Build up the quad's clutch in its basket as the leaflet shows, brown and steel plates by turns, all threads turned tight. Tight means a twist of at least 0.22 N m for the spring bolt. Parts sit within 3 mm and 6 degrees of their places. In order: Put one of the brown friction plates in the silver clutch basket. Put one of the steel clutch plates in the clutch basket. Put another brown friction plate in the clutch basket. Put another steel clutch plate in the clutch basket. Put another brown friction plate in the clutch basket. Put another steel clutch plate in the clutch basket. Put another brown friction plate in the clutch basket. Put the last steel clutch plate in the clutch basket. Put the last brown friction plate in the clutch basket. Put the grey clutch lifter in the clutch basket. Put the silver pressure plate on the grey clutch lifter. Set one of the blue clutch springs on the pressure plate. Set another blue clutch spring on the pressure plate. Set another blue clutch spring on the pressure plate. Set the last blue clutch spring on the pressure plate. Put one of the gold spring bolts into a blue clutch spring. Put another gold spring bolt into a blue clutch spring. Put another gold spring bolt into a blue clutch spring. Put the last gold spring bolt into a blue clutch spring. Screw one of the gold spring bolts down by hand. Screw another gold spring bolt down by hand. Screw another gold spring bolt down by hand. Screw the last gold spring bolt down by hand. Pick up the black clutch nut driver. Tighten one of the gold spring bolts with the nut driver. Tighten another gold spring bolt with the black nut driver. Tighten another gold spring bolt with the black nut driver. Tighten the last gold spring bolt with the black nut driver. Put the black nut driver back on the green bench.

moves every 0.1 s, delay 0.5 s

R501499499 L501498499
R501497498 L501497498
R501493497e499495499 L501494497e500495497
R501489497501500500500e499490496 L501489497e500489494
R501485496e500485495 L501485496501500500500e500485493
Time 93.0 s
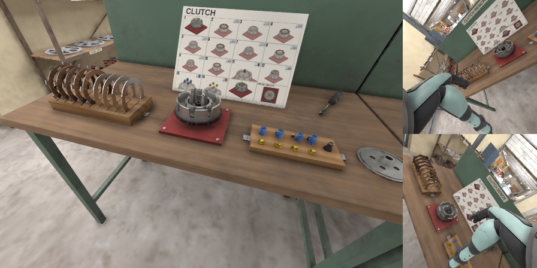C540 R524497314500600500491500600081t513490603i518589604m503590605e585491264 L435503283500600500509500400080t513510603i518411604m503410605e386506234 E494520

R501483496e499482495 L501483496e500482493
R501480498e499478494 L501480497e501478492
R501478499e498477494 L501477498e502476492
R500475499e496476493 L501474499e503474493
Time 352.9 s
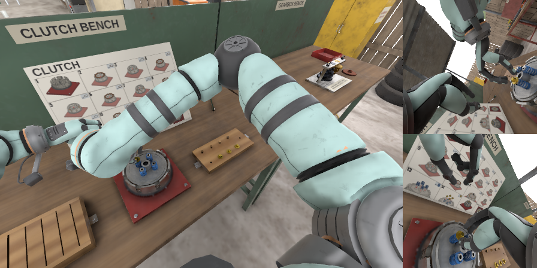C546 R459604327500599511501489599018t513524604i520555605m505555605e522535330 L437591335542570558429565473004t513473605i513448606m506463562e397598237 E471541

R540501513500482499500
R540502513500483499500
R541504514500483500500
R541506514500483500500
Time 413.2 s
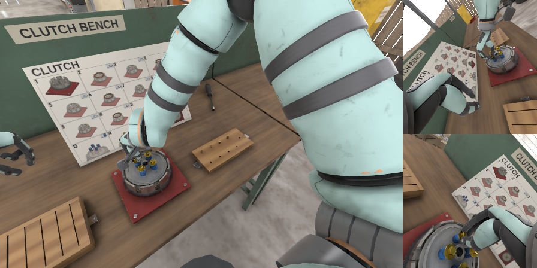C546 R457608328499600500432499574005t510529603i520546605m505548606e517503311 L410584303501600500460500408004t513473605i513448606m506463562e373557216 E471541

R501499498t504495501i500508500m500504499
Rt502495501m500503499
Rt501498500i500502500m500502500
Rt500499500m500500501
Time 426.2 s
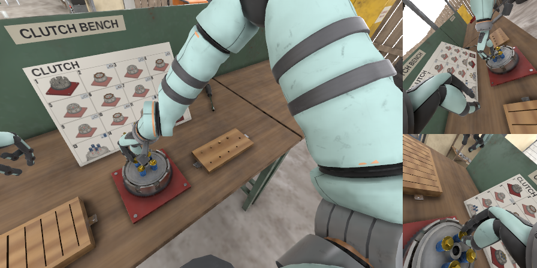C546 R457608328499600500411499546005t510529604i521545605m506548606e524506317 L410584303501600500460500408004t513473605i513448606m506463562e373557216 E471541

R499500497500531500500t499499500i500499500m500501500
R500500497500506500500t499498500i500501500
R500500498500481500500t500498500i500502500m501501500
R501500499499462500500t501497500i500502500m501501500
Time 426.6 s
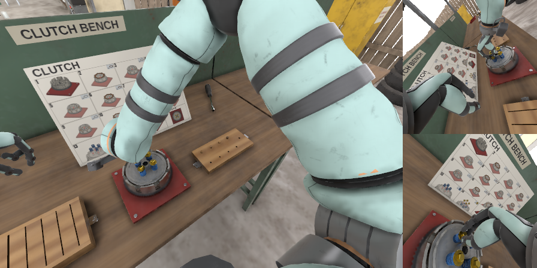C546 R458608329500600500474500597005t510529604i521545605m507548606e513507312 L410584303501600500460500408004t513473605i513448606m506463562e373557216 E471541

R501500499499451500500t501495500i500507500m500505499
R501500499499447501500t502497500
R502500499500446501500t502499500i499505500m499505498
R502499500500445501500t502500500m499501499e536508519
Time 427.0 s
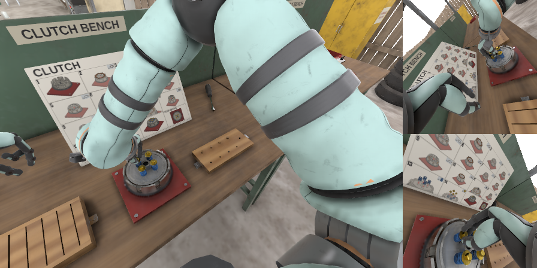C545 R458608328500600500501500600008t509528604i521546605m506551607e506509308 L410585303501600500460501408004t513473605i513448606m506463562e373557217 E471541

R502499499499445500500m499499499
R501499499499445501500t501500500i500501500m500498500
R499498500500446501500
R500497500500446501500e477503493
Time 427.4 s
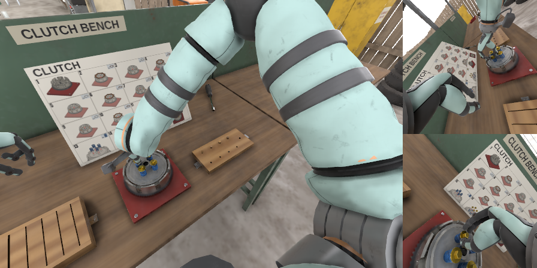C546 R458609328501600500433501575017t510524604i521552605m506555606e522511320 L410585303501600500460501408004t513473605i513448606m506463562e373557216 E471541

R501497499499445500500t501499500i500497500m500498500e488520507
R502500500500445499500i500495500m500496500e495533516
R503500502500446500500m500496500e493539516
R503499503500447500500i500495500m500496500
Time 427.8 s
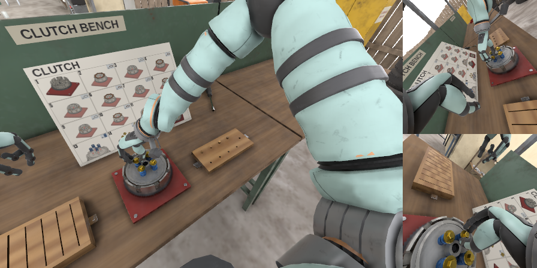C546 R457609328500600500400500500018t512524604i520554605m506555605e529510323 L410584303501600500460501408004t513473605i513448606m506463562e373557216 E471541

R502499501500448499500i500495500m500496500
R500499499500457499500t500502500i499499500m499499500e473528496 Le501501502
R500500499500470500500t500507499i499497499m499497498
R502500500500495500500t500509498i499497498m499496498
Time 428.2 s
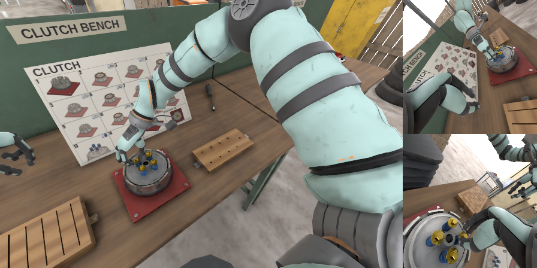C546 R458608327500600500433500425016t513523604i520551605m506552605e524517324 L410584303501600500460501408004t513473605i513448606m506463562e373557216 E471541

R502500500500520500500t500508498i499496498
R502500500501539501500t500506499i499496499m500496499
R501500500501550501500t501506498i499496499m500495498
R501500500500555500500t501507498
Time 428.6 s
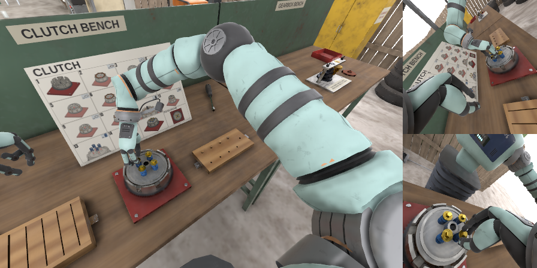C545 R458609328500600500498500400013t513524604i520548606m505550605e515530325 L411585303501600501460501408004t513473605i513448606m506463562e374557216 E471541

R501500500499556500500t502509497i499495498m500494497
R501500500499556500500t502510497
R501500500500556500500t502511497i499495498m500493497
R501499499500556500500t502512496i499495498
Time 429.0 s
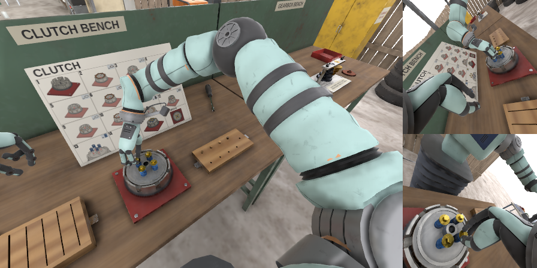C545 R458609328500600501463501407007t512528603i520547605m505550605e519528327 L411585303501600500460501408004t513473605i513448606m506463562e373557216 E471541

R501499499500555500500t502514496i499493498m500492497
R502500499500555500500t503515495m499491496e472481475
R502499499500556500500t504516494i498492497m499490495e468487474
R502499500500556500500e469496479
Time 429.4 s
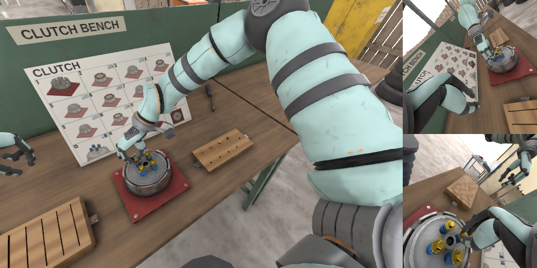C545 R457609328500600500406500465007t512528603i520546605m505549605e531517327 L410585303501600500460501408004t513473605i513448606m506463562e373557216 E471541

R501499500501556500500e474505488
R502499499500556499500e477515496
R503500498499554499500t504513496i499495498m500493497e474514492
R502500498499545499500t501504499i500498499m500497499
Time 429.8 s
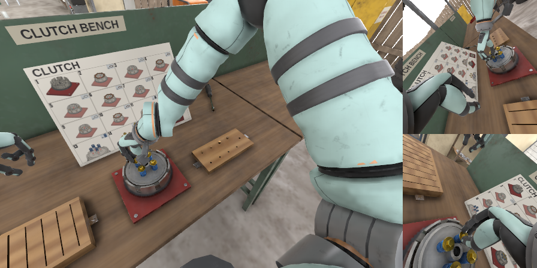C546 R457608328499600499411500546006t510529603i520545605m505549605e524506317 L410585303501600500460501408004t513473605i513448606m506463562e373557216 E471541

R502500497500533499500t500499500i500500499m500501500
R502500497500519499500t500498500i500501500
R502499498500507500500t500497500i499501500m500501500
Rt500496500i500502500m500501499
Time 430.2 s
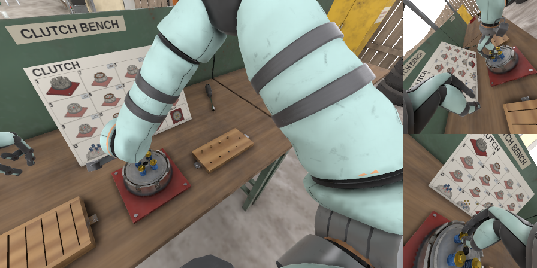C546 R457608328499600500474500597006t510529603i520545605m505549605e513507312 L410584303501600500460501408004t513473605i513448606m506463562e373557216 E471541

Rt500498500m500501499
R502500499500499500500
R502499499500488500500t500501500i500501500
R502499500500474500500
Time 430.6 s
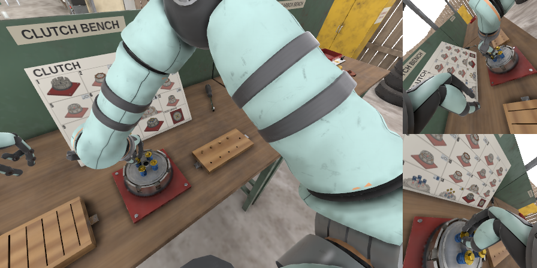C545 R458609328500600500515500599009t510528603i520547605m505552606e504509306 L411585303501600500460501408004t513473605i513448606m506463562e374557216 E471541

R502499500500461500500i499501500
R502499500500451500500
R502499500500447501500
R502499500499446501500i500499500
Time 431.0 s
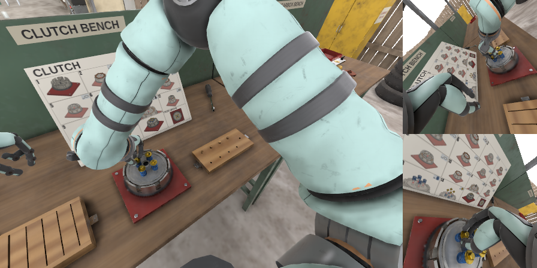C545 R458609328500600500512500599013t509525603i520548605m505553605e504509306 L411585303501600500460501408004t513473605i513448606m506463562e373557216 E471541

R502499500500445500500e536507519
R502499500500445500500
R501499500500446501500
R500498500500446501500
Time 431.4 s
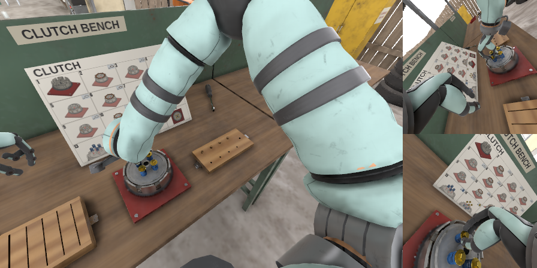C545 R458609328501600500450500587013t509526603i519550605m505553605e516509316 L411585303501600500460501408004t513473605i513448606m506463562e373557217 E471541

R500498500499445500500e478504494
R501498500499445500500t503500501i501501500m500498500e488520507
R503500500500446500500t503499501m500496500e493532515
R502499501500446500500e491540516
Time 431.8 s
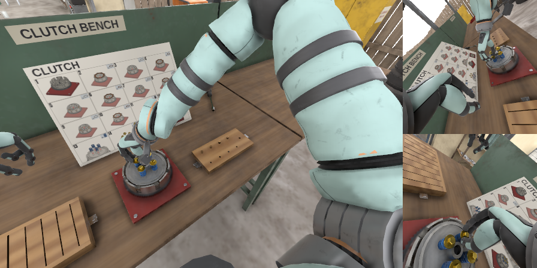C546 R457609328501600500402500521013t509526603i519550605m505553605e530511323 L410584303501600500460501408004t513473605i513448606m506463562e373557216 E471541

R502499502500446499500i500501500m500496500
R502500502500448499500m500496500
R500499499500457500500t501505499i499499500m500498499
R501499499500470500500t501509498i499497499m500496498
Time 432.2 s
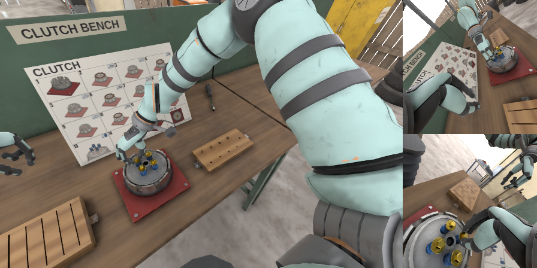C545 R458609327499600500419499441013t511525604i520549605m505553605e525513323 L410585303501600500460501408004t513473605i513448606m506463562e373557216 E471541

R502499500500495500500t501510498i499496499m500497498e498510502
R502499500500520500500t501505499i500497500e517501510
R502499500500539500500t501504499i500498500
R502500499500550500500t502505499i500497500m500495498
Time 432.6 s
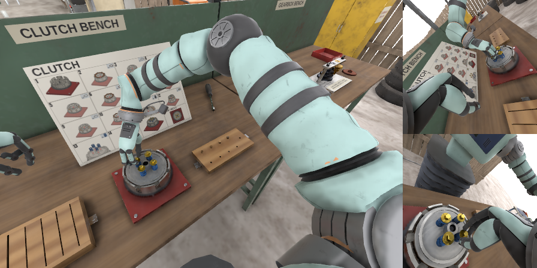C546 R458608328500600500486500401013t512524604i520551605m505550606e517527325 L411584303501600500460501408004t513473605i513448606m506463562e374557216 E471541

R502500499500554500500t502507498i499496499m500494497
R501500499500555500500t502509498
R501500499500556500500t502510497i499496499m500493498
R502500499500556501500t503512496m500493497
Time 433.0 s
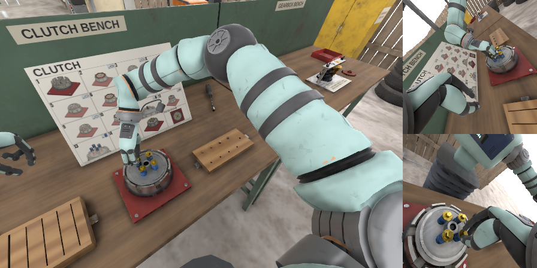C545 R458609328500600500481500402007t512529604i520549605m505550605e516530326 L411585303501600500460501408004t513473605i513448606m506463562e374557216 E471541

R501500498499555501500t503513496i499495498
R501500498499555500500t503514495m499492496
R502500498499555499500t504515495i499495498e468478471
R501500498500555499500e464485470
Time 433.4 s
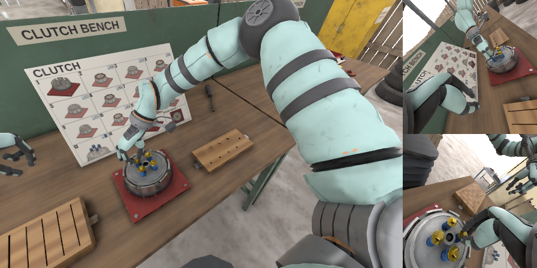C545 R457609328500600500416501446007t511528604i519547605m505549605e530521328 L410585303501600500460501408004t513473605i513448606m506463562e373557216 E471541

R501499499500556499500t505517494i499494498m500490496e467494476
R501499499500556500500e473504486
R501500498500555500500e476513494
R501500498500553499500e473513490
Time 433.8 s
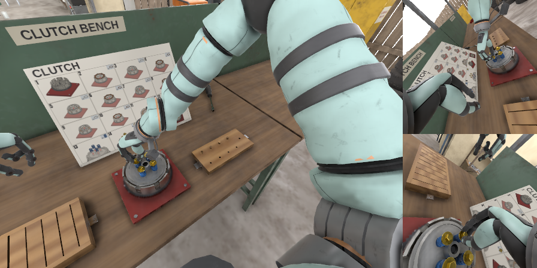C546 R457609328499600500404499527006t509529604i519546604m505549605e527508320 L410585303501600500460500408004t513473605i513448606m506463562e373557216 E471541

R501500497500545499500
R500499496500534499500
R500499496499519499500
Rt510511496m498491495
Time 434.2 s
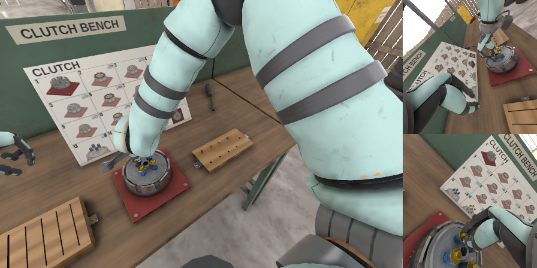C546 R458608329499600500455499590004t506530603i519546604m506549606e514505311 L410584303501600500460501408004t513473605i513448606m506463562e373557216 E471541

hold
Ri498492497m498489494
R500500498t510510497i498493497
R500500498500501500500t509506499i499496498m500493496
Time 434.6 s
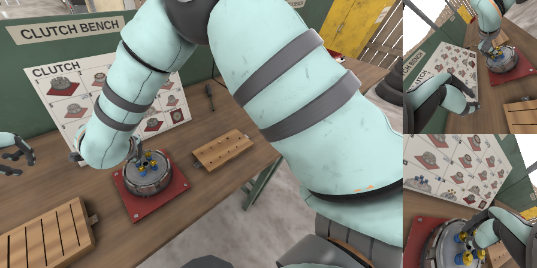C546 R458609328500600500513500599002t504534602i520546605m507550606e504508305 L410585303501600500460501408004t513473605i513448606m506463562e373557216 E471541

Rt509496502i500502499m501499498
Rt508490503i500506500m501503499
Rt508490502i500506500m500504499
Rt505492502i500506501
R501498500t502496501
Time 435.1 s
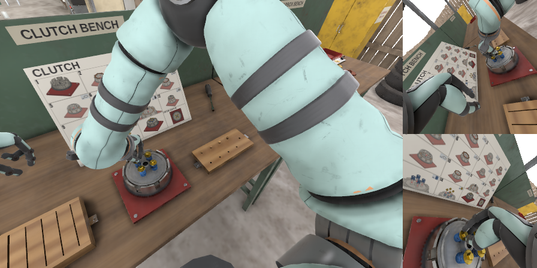C546 R458609328500600500515500599001t504535601i520547605m505550606e503508304 L410585303501600500460501408004t513473605i513448606m506463562e373557216 E471541

R502491500t500499500i500501500m500501500
R503484500500498501500t499501500i500499500
R504487499500489501500m500499500
R506495499500477500500m500499500
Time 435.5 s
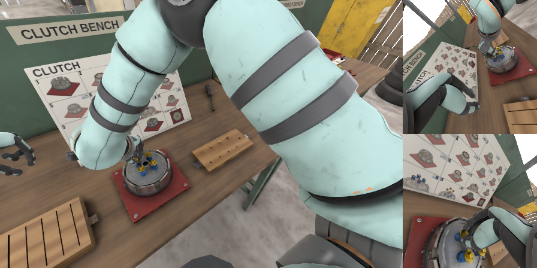C545 R458609328500600500515500599013t512527604i520552605m505553605e503509305 L410585303501600500460501408004t513473605i513448606m506463562e373557216 E471541

R508499499500465500500
R509499499500456500500
R510499499500453500500
R510499498500452500500
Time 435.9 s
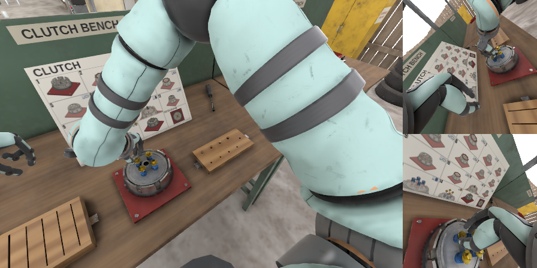C545 R458606328500600500514500599019t513524605i520555605m505555605e505506304 L411585303501600500460501408004t513473605i513448606m506463562e374557216 E471541

R510499498500452501500
R510499499499452501500
R510499499499452500500
R509498498500451500500
